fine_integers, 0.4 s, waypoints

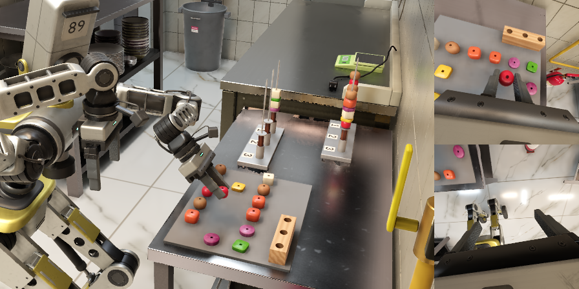R 279 -292 276, 0 0 -100, 0 -100 0, 110. L 498 -55 105, 70 -11 -71, -16 -99 0, 29. Base. Camera 603 -1158 812, -10 88 -46, 99 14 5
27892,-29217,27619,-31409,4,2,11000,49769,-5483,10545,28396,-2247,11763,2928,0,0,0

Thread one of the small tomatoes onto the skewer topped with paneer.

27923,-29163,27639,-31415,4,-1,11000,49719,3698,14651,28396,-2247,11763,2713,-3,-1,3
